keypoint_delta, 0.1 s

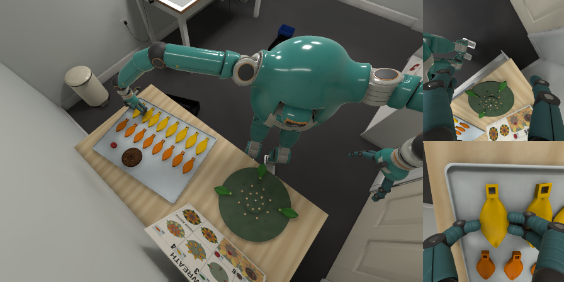R -467 926 638, -1 100 0, 89 1 -46, 41, tips 0 -29 129, 12 28 131, -12 30 130. L 476 652 173, 1 100 0, 13 0 -99, 126, tips 0 75 145, 12 -74 147, -12 -74 147. Base. Camera 1711, -4 90 43, 100 5 0

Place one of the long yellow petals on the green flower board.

R500495500514500493486500507t500504499i500497499m500497500 L500500500 B500500500
